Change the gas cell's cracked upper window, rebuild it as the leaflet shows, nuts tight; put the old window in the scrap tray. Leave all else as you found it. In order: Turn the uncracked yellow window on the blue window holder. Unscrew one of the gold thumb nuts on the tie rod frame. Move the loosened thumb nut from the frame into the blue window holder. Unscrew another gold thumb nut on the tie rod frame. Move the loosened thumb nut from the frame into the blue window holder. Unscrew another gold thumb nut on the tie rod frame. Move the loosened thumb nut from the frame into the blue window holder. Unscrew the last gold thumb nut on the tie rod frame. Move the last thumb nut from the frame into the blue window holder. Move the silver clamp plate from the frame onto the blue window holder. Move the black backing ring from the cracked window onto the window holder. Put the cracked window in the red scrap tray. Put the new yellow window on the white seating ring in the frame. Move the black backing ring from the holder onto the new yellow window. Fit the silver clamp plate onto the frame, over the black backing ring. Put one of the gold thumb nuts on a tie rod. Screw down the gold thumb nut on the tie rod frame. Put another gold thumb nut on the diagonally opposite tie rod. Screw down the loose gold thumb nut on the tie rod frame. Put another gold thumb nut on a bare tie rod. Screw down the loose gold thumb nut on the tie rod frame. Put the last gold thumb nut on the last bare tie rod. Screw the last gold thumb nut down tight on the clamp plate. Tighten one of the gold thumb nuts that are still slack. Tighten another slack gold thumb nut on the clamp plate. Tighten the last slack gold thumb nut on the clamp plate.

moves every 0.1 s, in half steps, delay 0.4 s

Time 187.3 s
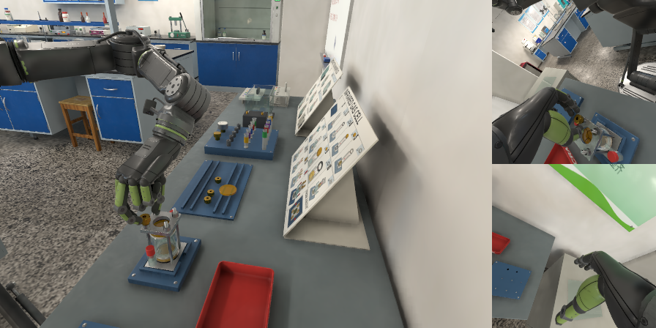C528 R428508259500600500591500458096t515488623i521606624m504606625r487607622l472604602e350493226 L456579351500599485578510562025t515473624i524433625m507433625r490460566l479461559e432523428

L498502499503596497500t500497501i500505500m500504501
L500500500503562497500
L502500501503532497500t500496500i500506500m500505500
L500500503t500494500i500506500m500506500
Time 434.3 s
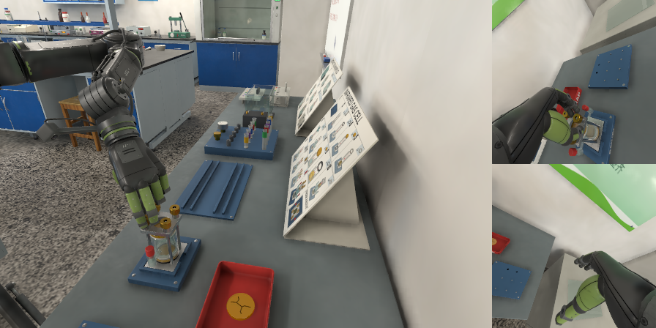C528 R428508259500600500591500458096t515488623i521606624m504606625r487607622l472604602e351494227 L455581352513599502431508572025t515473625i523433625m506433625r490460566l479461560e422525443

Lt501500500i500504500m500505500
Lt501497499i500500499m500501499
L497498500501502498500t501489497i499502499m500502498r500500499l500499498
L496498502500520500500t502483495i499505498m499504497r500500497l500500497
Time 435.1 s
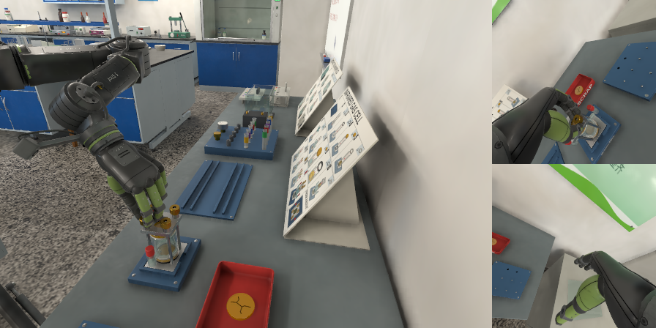C528 R428508259500600500591500458096t515488623i521606624m504606625r487607622l472604602e351494227 L456581351513599505416508554012t515467624i523438625m506441625r490460565l479461559e424526440

L499498502500562500500t500488496i499508498m500505498r500500497l500500498
L499498502500560500500t500487496l500500498
L499498502500560500500t500485495i498509497m500506497r500500497l500499498
L499498502498560499500l500499498e510498488
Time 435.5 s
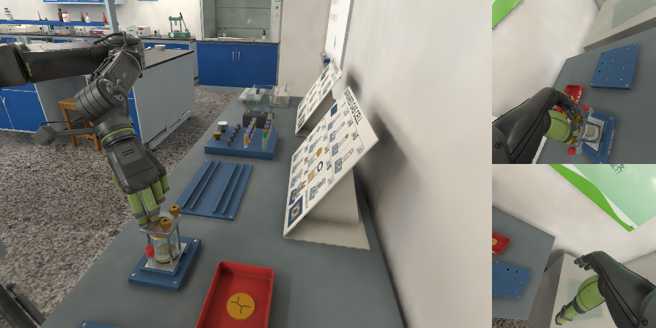C528 R428508259500600500591500458096t515488623i521606624m504606625r487607622l472604602e351494227 L456581352513599499447508584011t516465624i524438625m505441625r490460561l479461555e419522446

L499498502498564499500i498510497r499499498
L499498502500572500500t499485495l500499499
L498498499500578500500e536504455
L498498499500588500500i499511496r500499499l500499499
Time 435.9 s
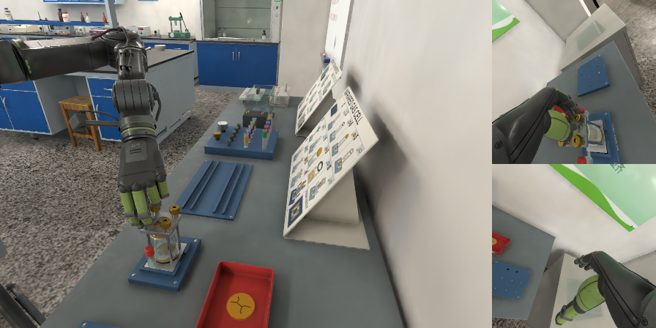C528 R428508259500600500591500458096t515488623i521606624m504606625r487607622l472604602e351494226 L456581352511599494484508598010t516465624i524438625m505442624r491460559l479460553e419521446

L498498499500600500500
L498498499500606500500e557506401
L498498499500608500500t498486495r500498499
L498498499501606498500e543500389
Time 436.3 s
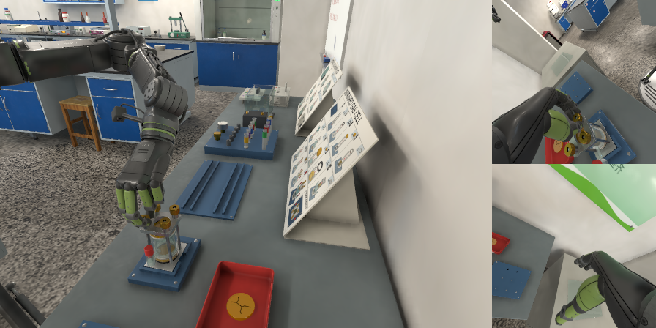C528 R428508259500600500591500458096t515488623i521606624m504606625r487607622l472604602e351494227 L456581352507599488535509593010t516464624i523437625m506442624r490459557l478459552e424522440

L498498499501602498500
L498498499501588498500
L497498500500566500500t498489497i498508498m500504499e514494432
L499498502500538500500t499496499i499503499m500501499
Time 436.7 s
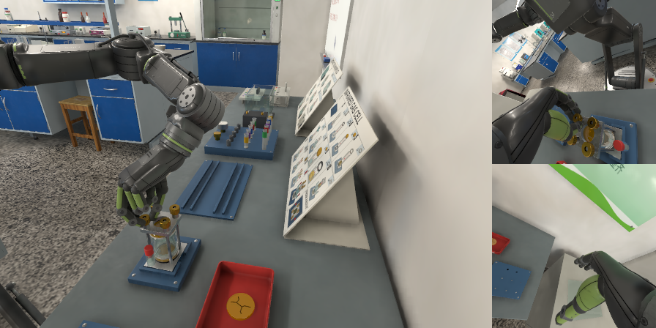C528 R428508259500600500591500458096t515488623i521606624m504606625r487607622l472604602e351494227 L456581351496599486590509542010t516464624i524438625m506442624r490458556l478459551e435523421

L497498503501516498500t500501500i500499500m500498500
Lt501503500i501498500m500495500
Lt501505500i501496500m500494501
Lt500507500i500495500m500493501r500502504l500501504
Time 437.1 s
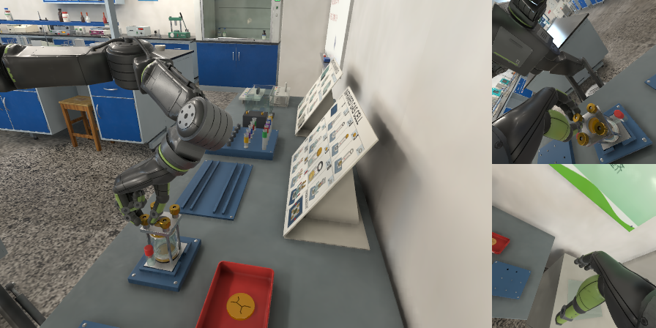C528 R428508259500600500591500458096t515488623i521606624m504606625r487607622l472604602e351494227 L456581350488599490597509476009t515464624i524437625m505443624r490457556l478459551e441522402

Li499499500m501494501l500501503
Lt499503500m501497500r500502507l501502506
Lt499503500i500501500r500500504l500500503
L500496500500496500500t499503500r500500504l500500503
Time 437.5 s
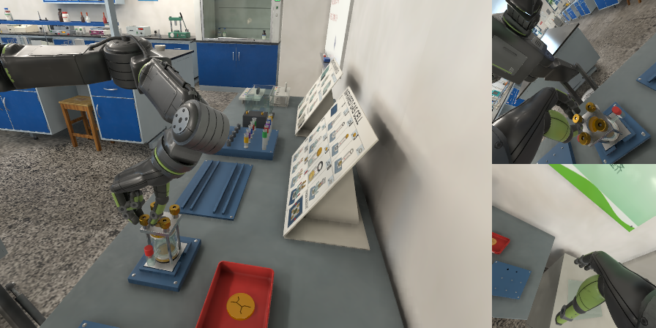C528 R428508259500600500591500458096t515488623i521606624m504606625r487607622l472604602e351494227 L456581351489599491596509473018t516469624i525434625m505437625r490457556l478459551e441522402

L500488500500482500500t499504500l500500502
L499478502500464500500r500500502
L503474508500434500500t500504501
L509478513500406500500t500500501r500501501l501500501e481498584
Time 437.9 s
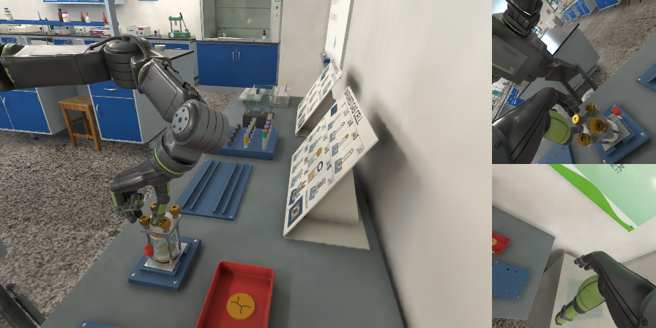C528 R428508259500600500591500458096t515488623i521606624m504606625r487607622l472604602e351494227 L456581351489599491596509473023t515471624i524433625m506433625r490459563l478460557e441522402

L516484519500392500500r500501501e466494603
L519490521498386499500e457496608
L520496520497384500500t500499500e446500609
L520498517497386500500l500501501e441502599
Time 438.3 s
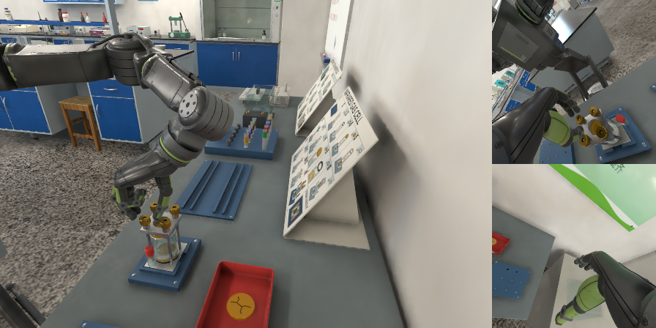C528 R428508259500600500591500458096t515488623i521606624m504606625r487607622l472604602e351494227 L457577352493599489599508511027t514475624i524433625m506433625r490459565l478460558e438521414

L518496516498394499500e443498581
L517498514500402500500e449490562
L513502509500414500500e462486541
L507504504498428499500
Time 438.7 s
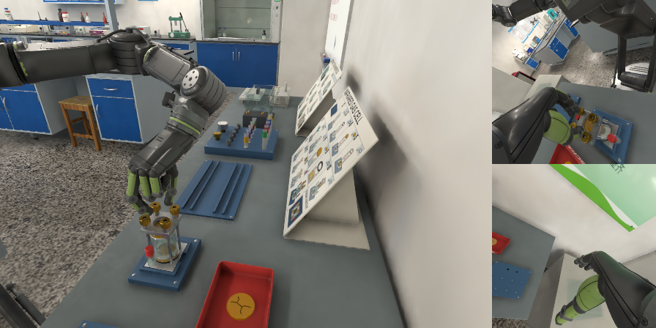C528 R428508259500600500591500458096t515488623i521606624m504606625r487607622l472604602e351494226 L462576356504599487557509582026t515474625i524433625m506433625r490460566l479460559e426521437

L503506503498436499500
L502508504500438500500
L500508500500440500500
L497506497500440500500e505514497
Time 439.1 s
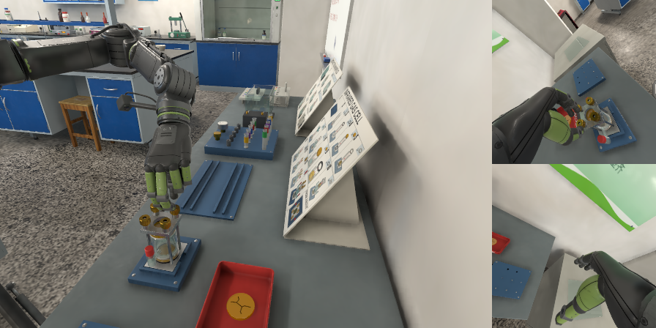C528 R428508259500600500591500458096t515488623i521606624m504606625r487607622l472604602e351494227 L467577359511599493491508599026t515474625i524433625m506433625r490460566l479461560e418519447

L497504497501438498500e513524491
L498506499500440497500t500493499i500505500m500504500
L501506496498448499500
L500506497498460499500t500494500i500505500m500504501
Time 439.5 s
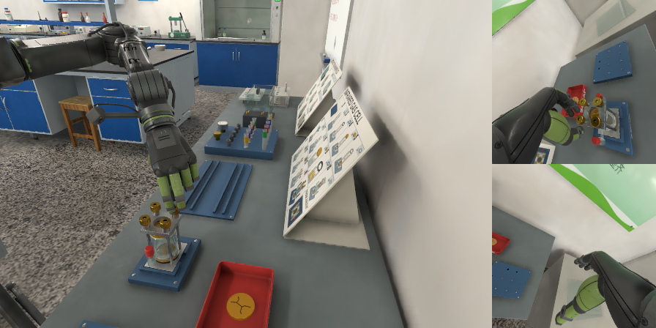C528 R428508259500600500591500458096t515488623i521606624m504606625r487607622l472604602e351494227 L467579360513599499448508585026t515474625i524433625m506433625r490460566l479461560e416520448

L498502499501478498500t500496500i500506500m500504500
Lt501502500m500505500
L497498500500500500500t501499500i499502500m500503500
L497500500t501492498i499504499m500502499r500500499l500499499
